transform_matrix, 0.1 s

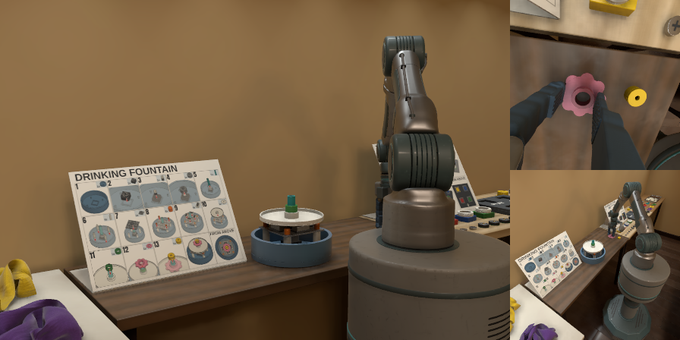R 387 -439 19, -9 4 -100, -94 33 10, 49. Base. Camera -619 1073 470, 73 -67 -14, -68 -74 -1
matrix: -0.335 -0.938 -0.091 0.387 -0.942 0.333 0.038 -0.439 -0.006 0.098 -0.995 0.019; gripper: 0.049
base: 0.000 0.000 0.000

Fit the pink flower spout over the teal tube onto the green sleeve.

matrix: -0.335 -0.938 -0.090 0.388 -0.942 0.333 0.037 -0.440 -0.005 0.097 -0.995 0.017
